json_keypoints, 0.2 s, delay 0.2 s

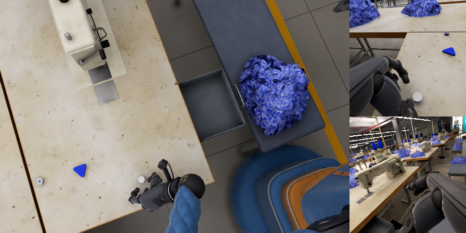R 508 -52 1054, -9 79 -61, 97 20 12, 96, tips 17 -13 122, 29 106 124, 6 107 125, -18 107 121. L 317 609 799, 46 16 -87, 47 -88 9, 18, tips 17 -23 108, 26 -70 109, 6 -44 75, -13 -40 66. Camera 306 513 1858, 17 -6 -98, -34 -94 0
{"right": {"points": [518.3, -146.7, 1126.9, 451.2, -64.1, 1046.8, 564.0, -40.7, 1060.3], "thumb": [16.8, -12.7, 121.9], "index": [29.1, 105.9, 123.5], "middle": [5.6, 107.0, 124.6], "ring": [-18.0, 106.8, 121.1]}, "left": {"points": [262.6, 589.7, 903.8, 326.4, 592.4, 800.5, 308.3, 625.7, 797.2], "thumb": [17.3, -22.6, 107.9], "index": [26.1, -70.5, 109.1], "middle": [5.6, -43.8, 75.0], "ring": [-13.1, -40.2, 66.4]}}

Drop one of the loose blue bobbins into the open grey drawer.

{"right": {"points": [518.4, -146.5, 1126.7, 451.3, -63.7, 1046.6, 564.2, -40.4, 1060.2]}, "left": {"points": [278.9, 594.7, 878.8, 339.0, 596.4, 773.2, 320.7, 629.9, 770.2], "thumb": [17.3, -23.1, 108.0], "index": [26.1, -70.7, 109.0], "middle": [5.6, -43.9, 74.8], "ring": [-13.3, -40.2, 66.5]}}
